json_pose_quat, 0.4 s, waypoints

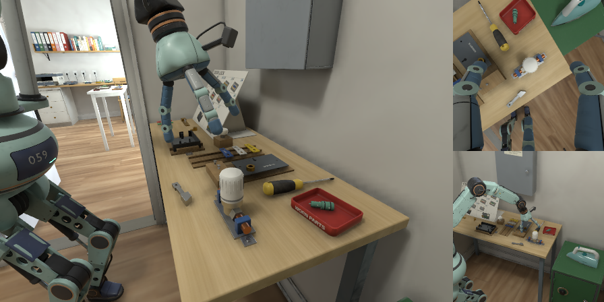R 578 -202 196, 31 -10 -94, -64 -75 -13, 142, tips 0 -82 147, 71 41 147, -71 41 147. Camera 622 -576 296, -2 92 -38, 100 1 -3
{"arm": {"position": [0.578, -0.202, 0.196], "rotation": [0.007, -0.921, 0.350, -0.167], "gripper": 0.142, "thumb": [0.000, -0.082, 0.147], "index": [0.071, 0.041, 0.147], "middle": [-0.071, 0.041, 0.147]}}

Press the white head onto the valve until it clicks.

{"arm": {"position": [0.565, -0.199, 0.207], "rotation": [0.006, -0.918, 0.349, -0.191]}}
